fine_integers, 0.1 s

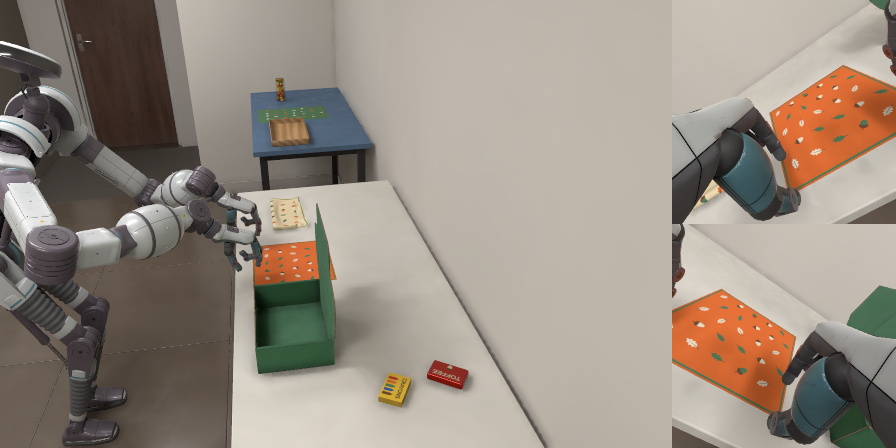R 738 -301 75, 14 0 -99, 99 -4 14, 26, tips 21 26 153, 22 90 155, 9 54 93. L 743 -86 76, 12 -2 -99, -99 3 -12, 26, tips 21 -26 153, 22 -90 155, 9 -54 93. Base. Camera 795 -1890 1041, 13 87 -47, 99 -16 -3
73754,-30077,7550,21858,21061,1561,2557,2130,2612,15329,2211,8974,15451,895,5443,9305,74306,-8650,7645,-21342,21938,-1505,2609,2112,-2567,15324,2205,-9003,15501,866,-5429,9273,0,0,0

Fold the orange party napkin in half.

74342,-30205,6433,22300,21496,552,2581,2144,2587,15331,2203,8999,15454,894,5505,9291,74808,-8782,6532,-21750,22350,-564,2641,2117,-2522,15369,2172,-8991,15515,862,-5383,9282,18,23,4
